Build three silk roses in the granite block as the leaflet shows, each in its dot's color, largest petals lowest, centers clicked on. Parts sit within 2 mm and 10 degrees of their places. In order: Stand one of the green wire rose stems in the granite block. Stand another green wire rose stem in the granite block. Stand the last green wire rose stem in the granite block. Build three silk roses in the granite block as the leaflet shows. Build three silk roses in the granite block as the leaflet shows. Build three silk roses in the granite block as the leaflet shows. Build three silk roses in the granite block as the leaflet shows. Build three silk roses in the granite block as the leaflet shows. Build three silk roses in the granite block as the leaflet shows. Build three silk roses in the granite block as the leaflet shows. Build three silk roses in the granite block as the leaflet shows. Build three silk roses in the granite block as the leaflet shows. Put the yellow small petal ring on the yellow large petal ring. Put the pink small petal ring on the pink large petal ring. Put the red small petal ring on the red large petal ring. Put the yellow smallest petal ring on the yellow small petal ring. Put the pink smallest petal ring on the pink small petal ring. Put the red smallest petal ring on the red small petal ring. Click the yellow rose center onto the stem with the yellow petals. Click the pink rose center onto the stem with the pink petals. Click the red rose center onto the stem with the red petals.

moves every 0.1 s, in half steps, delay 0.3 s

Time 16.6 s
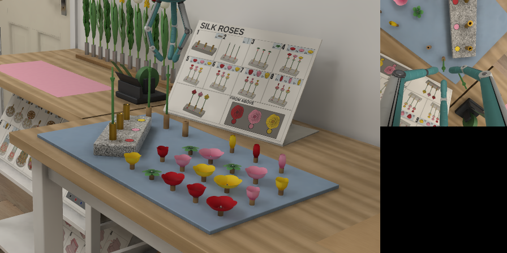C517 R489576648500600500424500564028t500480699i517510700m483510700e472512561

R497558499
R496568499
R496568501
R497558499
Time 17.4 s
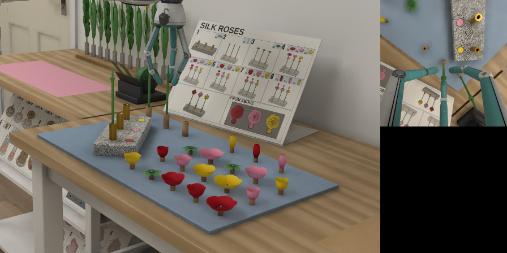C517 R489593648500600499424500564028t500480699i517510700m483510700e473520560

Rt500503500i498498500m502498500
Rt500505500i496497500m504497500
Ri496497500m504497500
Rt500505500i495497500m505497500
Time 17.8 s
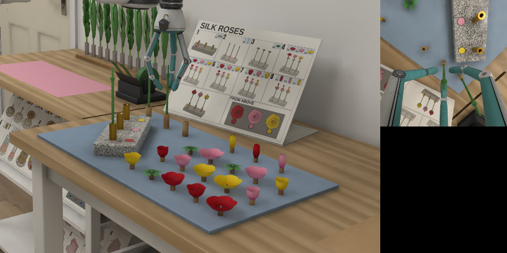C517 R489596648500600500424500564027t500480699i517510700m483510700e473522560

Rt500505500i495497500m505498500
Rt500505500i495498500m505498500
Rt500505500i495497500m505497500
Rt500505500i495497500m504497500
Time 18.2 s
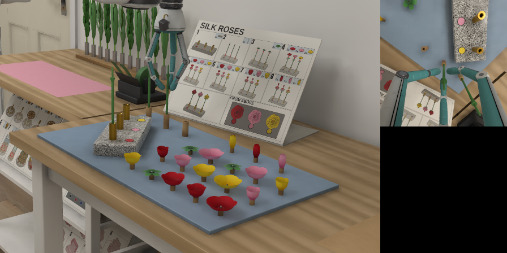C517 R489596648500600500424500564014t500487699i512507700m488507700e473522560

Rt500505500i495497500m504497500
Rt500502499i497498498m503498498
Rt500505497i492495496m509495496
Rt500506497i491495495m510494495
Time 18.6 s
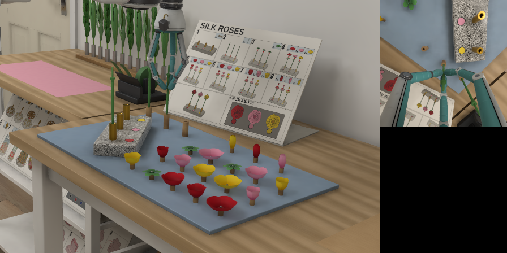C517 R489596648500600500424500564004t500492700i507504700m493504700e473522560

Rm509495496
hold
Ri492495497m508495497
hold
hold
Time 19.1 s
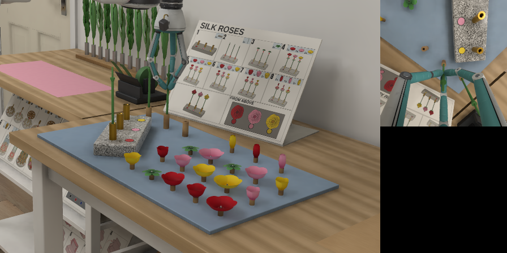C517 R489596648500600500424500564002t500492699i506504699m494504699e473522560

R496488499
R496476499
R496454499
R496436499
R489420491
R477414480
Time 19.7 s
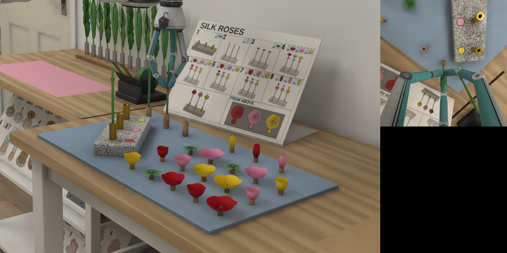C517 R489594648500600500424500564002t500492699i506503699m494504699e473521560

R453420458
R431432438
R413452422
R407468416
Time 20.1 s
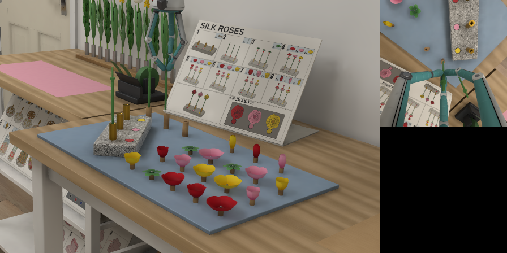C517 R487581646500600500424500565002t500492699i506503699m494504699e474515558

R407486416
R413496422
R428504436
R447508456
